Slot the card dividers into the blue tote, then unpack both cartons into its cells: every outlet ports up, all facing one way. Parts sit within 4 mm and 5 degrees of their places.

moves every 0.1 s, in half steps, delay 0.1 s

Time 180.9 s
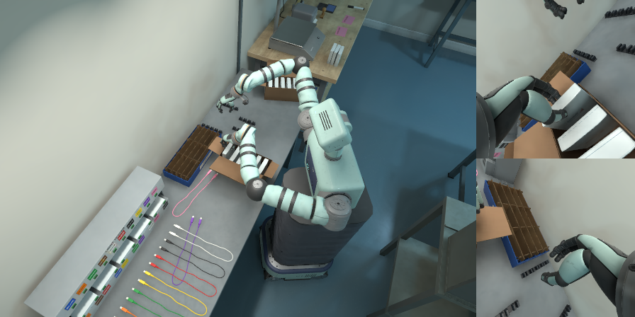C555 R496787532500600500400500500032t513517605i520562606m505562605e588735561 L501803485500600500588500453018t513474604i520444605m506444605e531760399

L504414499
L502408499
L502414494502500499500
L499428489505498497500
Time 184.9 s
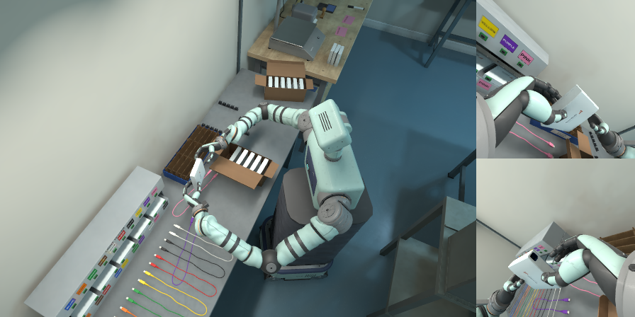C555 R473778445480499402404519520032t513517605i520562606m505562605e549793539 L467778415520501598596482481018t511475604i520444605m506444605e545799341

hold
hold
hold
R504498501 L504496501
L503496503
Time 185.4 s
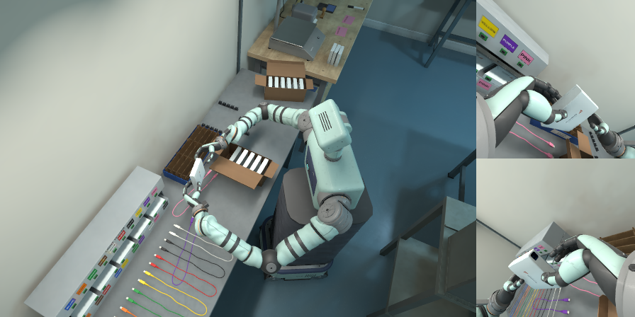C555 R473778445480499402404519520032t513517605i520562606m505562605e549793539 L466778415520501598596482481018t512474605i520444605m506444605e545799341

hold
hold
hold
R502500494498500501500
R500502492495500505500
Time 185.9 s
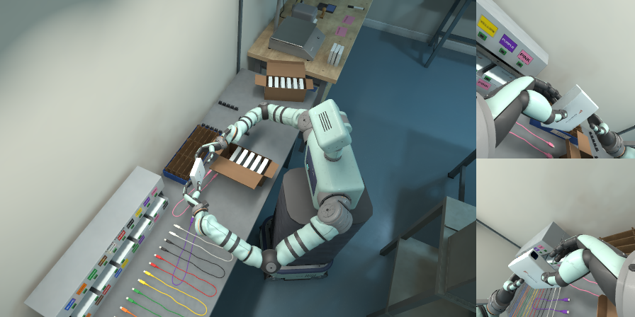C555 R473778445480499402404519520032t513517605i520562606m505562605e549793539 L466778415520501598596482481018t512474605i520444605m506444605e545799341

R499504487492500506500
R498506483493502504500
R498502479493502502500
R497498474t500504500i500496500m500498500
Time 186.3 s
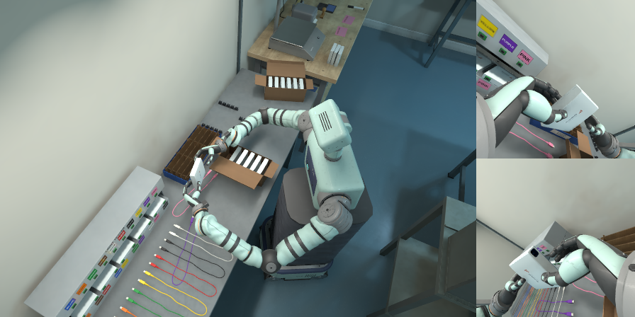C555 R472780443479493402403517519032t513517605i520562606m505562605e549799535 L466778415520501598596482481018t512474605i520444605m506444605e545799341

R498496477t500506500i500494500m500496500
R499496481i500494500m500496500
R501496488t500505500i500494500m500496500
Rt500504500i500494500m500496500
